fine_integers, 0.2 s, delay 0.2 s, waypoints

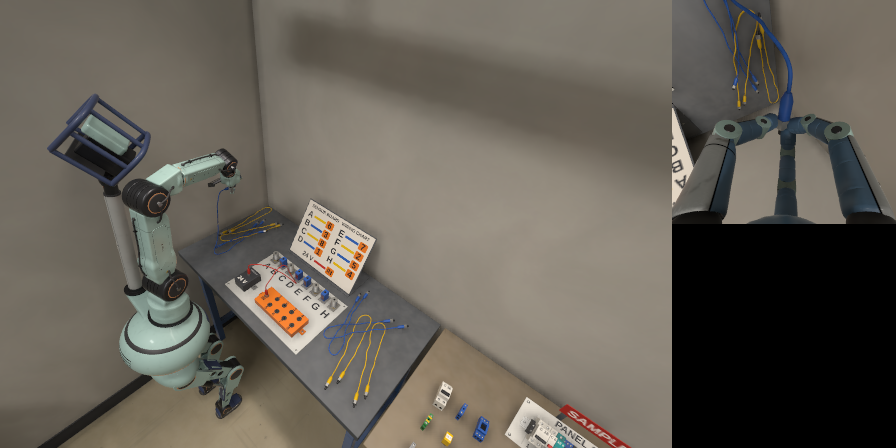R 428 207 361, 32 46 -83, 51 65 56, 6, tips 0 -15 146, 9 7 142, -2 7 141. Base. Camera -207 -948 1191, 60 48 -64, 67 -74 7
42755,20697,36125,9186,27024,8440,640,0,-1530,14608,887,732,14202,-161,660,14096,0,0,0

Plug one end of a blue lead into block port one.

40500,20407,47672,8328,25182,10324,916,0,959,13213,-1004,-569,12808,1435,-840,12701,-64,-12,1
